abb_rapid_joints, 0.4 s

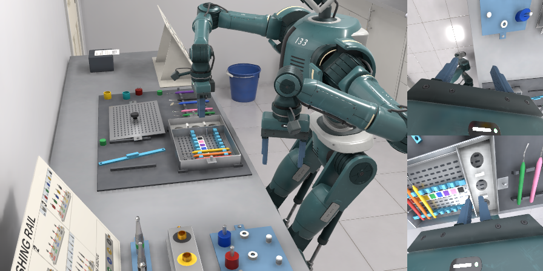R joints 99 25 -102 105 -85 80 -102, 414 -57 88, 0 0 -100, 1 -100 0, 17. L joints 135 100 -115 122 -86 111 -86, 293 442 172, 0 0 -100, 94 -34 0, 75. Torso joints 391. Base. Camera 660 1443 785, -15 -88 -46, -99 17 -1
T_ROB_R: MoveAbsJ [98.5,25.4,-101.6,105.2,-84.6,80.2,-101.9], vmax, fine, tool0;
T_ROB_R: g_MoveTo 16.6;
T_ROB_L: MoveAbsJ [135.0,100.5,-114.7,121.8,-85.7,110.7,-86.0], vmax, fine, tool0;
T_ROB_L: g_MoveTo 75.2;
Set_torso [390.5];
Set_base [0.0,0.0,0.0];

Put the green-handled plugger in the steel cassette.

T_ROB_R: MoveAbsJ [99.3,42.0,-103.3,113.2,-86.5,80.9,-110.8], vmax, fine, tool0;
T_ROB_R: g_MoveTo 19.5;
T_ROB_L: MoveAbsJ [135.1,100.3,-114.5,121.7,-85.6,110.9,-85.9], vmax, fine, tool0;
Set_torso [389.2];
